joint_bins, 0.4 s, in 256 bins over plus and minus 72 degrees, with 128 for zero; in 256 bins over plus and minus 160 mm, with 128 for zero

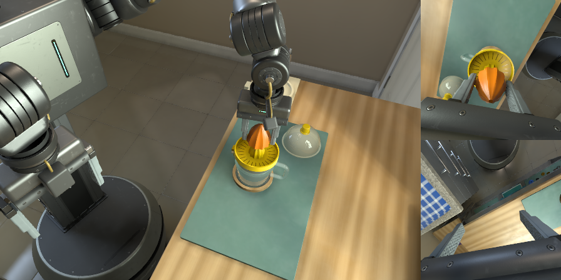R joints 153 9 -139 111 -37 46 -172, 457 -135 307, 0 0 -100, 0 100 0, 110. L joints 120 30 -122 94 -72 24 -94, 559 283 170, 0 1 -100, -90 -43 0, 57. Torso joints 646. Base. Camera 803 -196 762, -42 51 -76, 77 63 0

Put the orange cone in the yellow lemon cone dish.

128 128 128 128 128 128 128 255 121 129 127 129 133 122 130 109 128 128 128 128
